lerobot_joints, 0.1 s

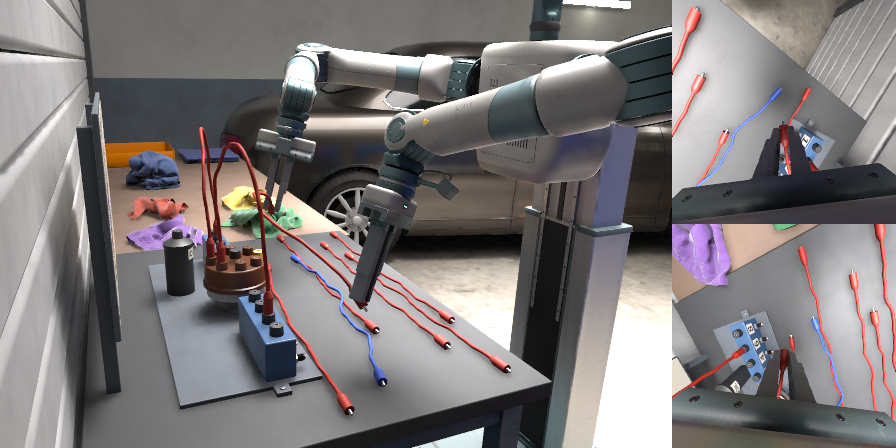R joints 99 42 -107 113 78 -71 10, 624 -199 156, 26 3 -97, -86 46 -22, 14. L joints 98 48 -112 119 64 -73 26, 616 273 126, 36 10 -93, 71 61 35, 14. Torso joints 739. Base. Camera 964 982 471, -38 -88 -28, -92 39 2
{"right_j1.pos": 99.1, "right_j2.pos": 42.2, "right_j3.pos": -106.8, "right_j4.pos": 112.8, "right_j5.pos": 77.9, "right_j6.pos": -71.0, "right_j7.pos": 10.3, "right_grip.pos": 11, "left_j1.pos": 98.3, "left_j2.pos": 47.9, "left_j3.pos": -112.3, "left_j4.pos": 118.8, "left_j5.pos": 63.6, "left_j6.pos": -73.0, "left_j7.pos": 26.2, "left_grip.pos": 11, "t1.pos": 738.9, "forward.pos": 0.0, "left.pos": 0.0, "turn_left.pos": 0.0}

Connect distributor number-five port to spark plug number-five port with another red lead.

{"right_j1.pos": 97.5, "right_j2.pos": 43.5, "right_j3.pos": -103.4, "right_j4.pos": 115.3, "right_j5.pos": 73.0, "right_j6.pos": -65.8, "right_j7.pos": 19.7, "right_grip.pos": 0, "left_j1.pos": 96.0, "left_j2.pos": 48.8, "left_j3.pos": -108.9, "left_j4.pos": 122.7, "left_j5.pos": 56.6, "left_j6.pos": -71.7, "left_j7.pos": 40.2, "left_grip.pos": 0, "t1.pos": 738.9, "forward.pos": 0.0, "left.pos": 0.1, "turn_left.pos": 0.0}
